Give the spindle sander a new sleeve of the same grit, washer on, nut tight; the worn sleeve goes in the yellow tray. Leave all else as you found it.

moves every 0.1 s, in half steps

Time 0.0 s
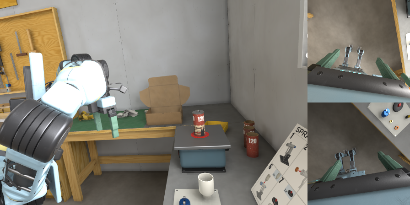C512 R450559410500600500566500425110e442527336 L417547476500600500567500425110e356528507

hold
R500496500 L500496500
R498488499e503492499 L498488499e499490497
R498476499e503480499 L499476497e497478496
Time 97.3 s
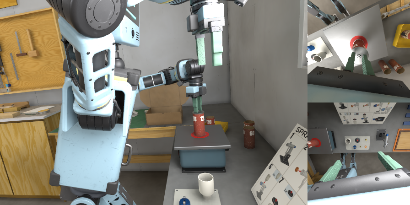C512 R535508378500600500505500400110e477474329 L547569479501600500571500571022e521529551

hold
hold
hold
L503498499500450500500e500490500
L502498501500402500500
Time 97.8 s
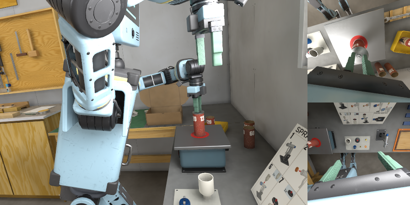C512 R535508378500600500505500400110e477474329 L547569479501600500550500586022e521528551

L500500500500384500500
L500500500500386500500e498490499
L500500500500386500500
L500500500500384500500
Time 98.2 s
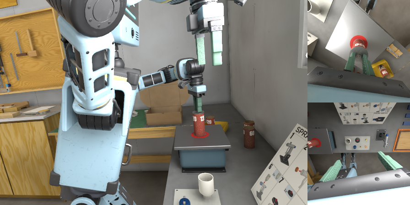C512 R534508378500600500505500400110e477474329 L547569479500600500467500594022e521526551

L498502499500382500500e500490500
L500500500500384500500
L500500500500384500500
L500498500500384500500e498488499
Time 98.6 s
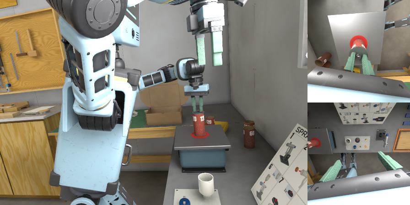C512 R534508378500600500505500400110e477474329 L547569479500600500406500535022e521525552

L500500500500386500500
L500500500500384500500
L500502500502384501500e498486499
L500500500500384500500
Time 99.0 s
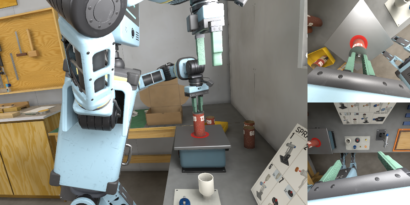C512 R535508378500600500505500400110e477474329 L547569479500600500413500451022e520522552

L500498500500384500500
L500500500500384500500
L500500500500384500500e498484499
L500500500500384500500
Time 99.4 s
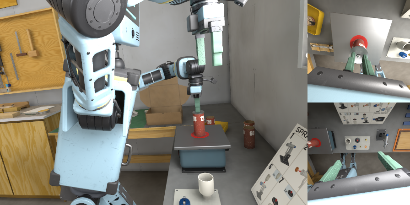C512 R535508378500600500505500400110e477474329 L547569479500600500481500402022e520520552

L500500500500384500500
L500498500500384500500
L500502500500384500500e496484498
L500500500500384500500
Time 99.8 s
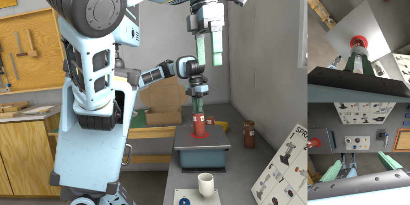C512 R534508378500600500505500400110e477474329 L547569479500600500563500422022e519517552

L500498500500384500500
L500502500500390500478
L500500500500432500500e498488499
L498500499500474500500
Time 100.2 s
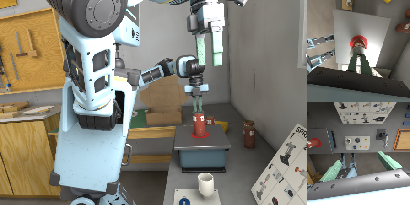C512 R535508378500600500505500400110e477474329 L547569479500600500597500474012e519514552

hold
hold
hold
hold
L498500499500550500500
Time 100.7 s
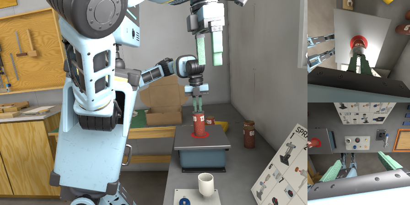C512 R535508378500600500505500400110e477474329 L547569479500600500597500475012e519514552

L498500499500598500500
L498500499500614500500e503512499
L498500499500616500500
L498500499500616500500
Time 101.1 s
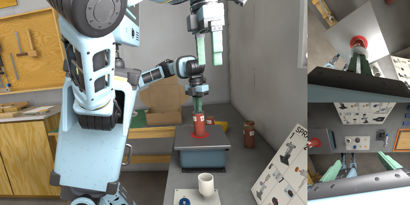C512 R535508378500600500505500400110e477474329 L547569479501600500552500414012e519517552

L498500499500616500500e503510499
L498500499500616500500
L498500499499616502500
L498500499499614502500
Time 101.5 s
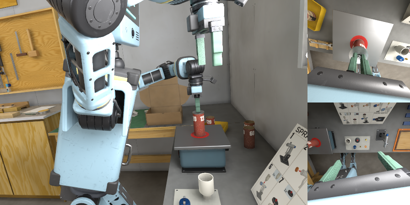C512 R535508378500600500505500400110e477474329 L547569479500600500469500405012e520520552

L498500499500616500500e503510499
L498500499500616500500
L500500500500614500500
L500500500499614502500e503510499
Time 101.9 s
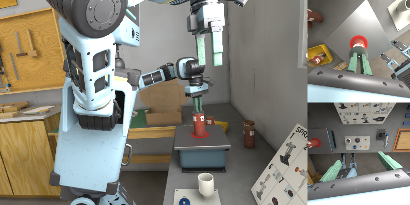C512 R535508378500600500505500400110e477474329 L547569479501600500408501462012e520523552

L500500500499616502500
L500500500500616500500
L500500500500614500500e501506498
L500500500500614500500
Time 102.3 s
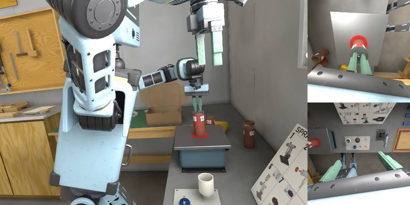C512 R535508378500600500505500400110e477474329 L547569479500600500411500545012e521525552

L500500500500614500500
L500500500500614500500e501506498
L500500500499614502500
L500500500499614502500
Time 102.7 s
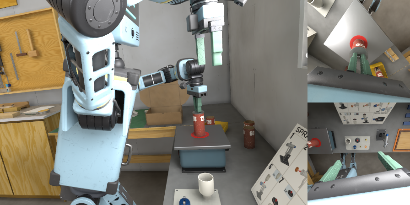C512 R534508378500600500505500400110e477474329 L547569479500600500476500597012e521526551

L500500500500614500500
L500500500500616500500e500502500
L500500500500608500500
L500500500500574500500
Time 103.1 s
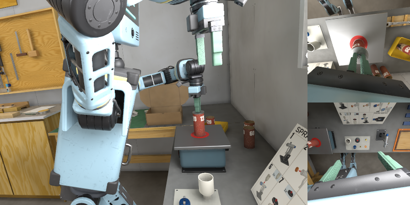C512 R534508378500600500505500400110e477474329 L547569479501600500556500583012e521528551

L500500500500538500500
L500500500500518500500
hold
hold
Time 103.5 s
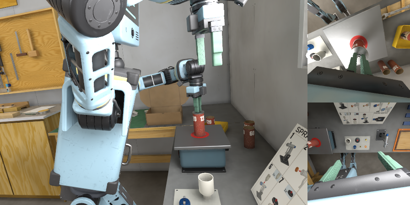C512 R535508378500600500505500400110e477474329 L547569479501600500569500573012e521528551

L500500500500502500510
hold
hold
hold
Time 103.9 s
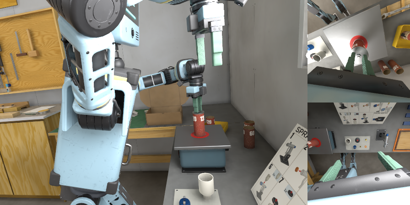C512 R535508378500600500505500400110e477474329 L547569479501600500569500572022e521528551

L500496500
L500474500
L499450502500498500500
L498446510500480500500e494460504
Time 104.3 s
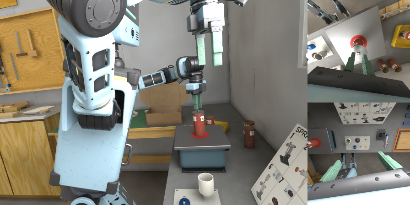C512 R535508378500600500505500400110e477474329 L547564479501600500569500572022e521526551

L496456518500458500504e484448515
L496482527500436500500e480464524
L494504531500422500506e480486528
L495518533499416502500e481504531
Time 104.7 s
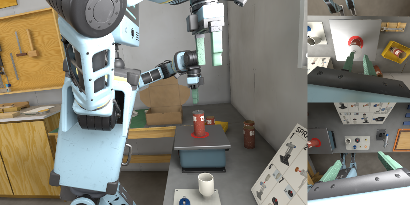C512 R534508378500600500505500400110e477474329 L546559484500600500531500595028e517519555

L495518533500416500500e479502530
L495522533500416500500e480504528
L494522532500416500505e477502529
L493522534502416501500
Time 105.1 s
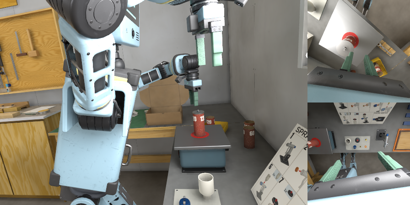C512 R535508378500600500505500400110e477474329 L545564492500600500469500595033e513520562

L495518535500414500500
L495526535500414500500
L495522533500416500504
L495520533502418501500e477502525
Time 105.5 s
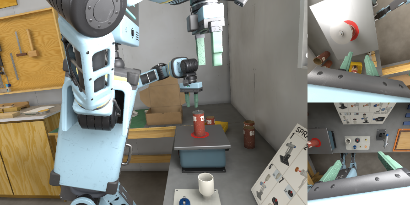C512 R535508378500600500505500400110e477474329 L544568499500600499418501557037e508522568

L495520533502416501500e475498526
L494520532500416500500
L494522532500416500505
L495524535502416501500
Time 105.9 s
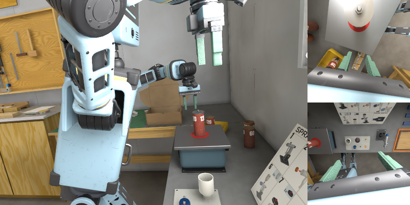C512 R534508378500600500505500400110e477474329 L542573507500600500400500497042e502523573

L495522535500416500500
L495520533500416500500e475508521
L495520535500414500504e473502520
L495520533500416500500
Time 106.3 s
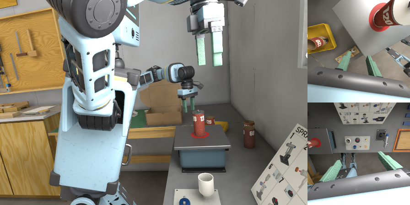C512 R535508378500600500505500400110e477474329 L541578514500600500422500438046e497524578

L495522533502416501503
L494522532502416501500
L493522534500414500500
L495522535500416500500e472506518
